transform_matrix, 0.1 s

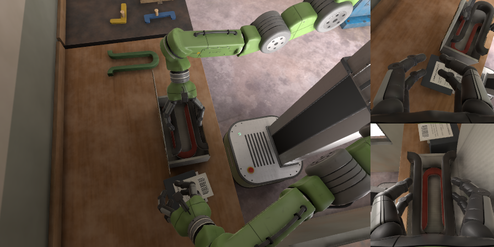R 582 5 119, 0 64 -77, 100 0 0, 77, tips 18 -46 147, 18 46 146, -18 49 146, -18 -49 146. L 658 233 170, 28 -58 -77, -90 -43 0, 25, tips 18 21 147, 18 -20 147, -18 -21 146, -18 21 146. Base. Camera 658 278 803, -10 -36 -93, -98 19 3
right matrix: -0.001 1.000 0.000 0.582 0.770 0.000 0.638 0.005 0.638 0.001 -0.770 0.119; gripper: 0.077; thumb: 0.018 -0.046 0.147; index: 0.018 0.046 0.146; middle: -0.018 0.049 0.146; ring: -0.018 -0.049 0.146
left matrix: 0.331 -0.902 0.276 0.658 -0.693 -0.431 -0.578 0.233 0.641 0.000 -0.768 0.170; gripper: 0.025; thumb: 0.018 0.021 0.147; index: 0.018 -0.020 0.147; middle: -0.018 -0.021 0.146; ring: -0.018 0.021 0.146
base: 0.000 0.000 0.000

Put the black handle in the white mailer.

right matrix: 0.000 1.000 0.000 0.582 0.770 0.000 0.638 0.005 0.638 0.000 -0.770 0.119; thumb: 0.018 -0.047 0.147; middle: -0.018 0.007 0.138; ring: -0.018 -0.007 0.138
left matrix: 0.336 -0.899 0.279 0.658 -0.690 -0.437 -0.577 0.231 0.641 0.002 -0.767 0.170; gripper: 0.026; thumb: 0.018 0.020 0.146; index: 0.018 -0.021 0.147
